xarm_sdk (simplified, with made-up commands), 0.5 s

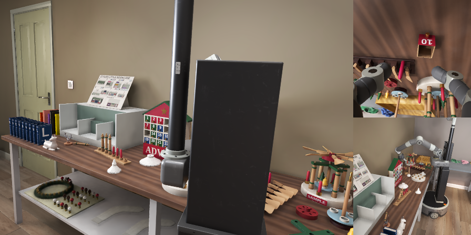R 613 -81 153, -35 -34 -87, 80 -59 -9, 60, tips 0 -43 176, 30 124 157, 0 40 178, -30 125 157. Base. Camera -684 -17 517, 95 27 -16, 28 -96 5
arm.set_servo_cartesian([613.2, -81.5, 153.4, -173.9, 28.9, 56.9])
arm.set_gripper_position(337)
arm.move_thumb(0.0, -43.3, 176.1)
arm.move_index(30.3, 124.4, 157.1)
arm.move_middle(0.0, 40.4, 178.2)
arm.move_ring(-30.3, 124.7, 157.0)
base.move(0.0, 0.0, 0.0)

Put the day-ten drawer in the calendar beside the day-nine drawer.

arm.set_servo_cartesian([617.4, -117.5, 97.2, -174.5, 28.7, 67.9])
arm.set_gripper_position(342)
arm.move_thumb(0.0, -44.4, 176.1)
arm.move_index(30.3, 124.0, 156.8)
arm.move_middle(0.0, 40.8, 178.2)
arm.move_ring(-30.3, 124.3, 157.4)
